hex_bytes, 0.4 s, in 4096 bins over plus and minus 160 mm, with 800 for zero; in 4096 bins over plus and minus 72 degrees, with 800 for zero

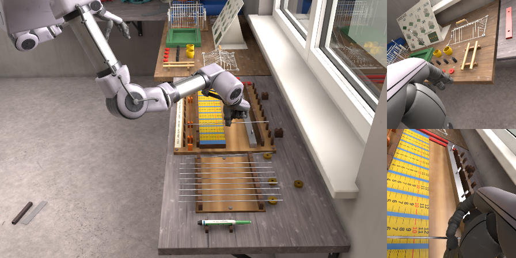R 122 686 1116, -7 100 1, 47 2 88, 0, tips 15 39 108, 21 50 109, 5 44 66, -12 41 58, -27 39 53. L -368 553 1678, 0 100 0, -76 0 -64, 96, tips 15 12 123, 26 -105 124, 5 -106 125, -16 -106 122, -40 -102 103. Base. Camera 743, -1 53 85, 100 1 0

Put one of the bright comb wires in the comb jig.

7FB7FE82D800800800FFF80180D7FC800800800800800800800800800800800800800800800800800800000800800800800800800800800800800800800800800800800800800
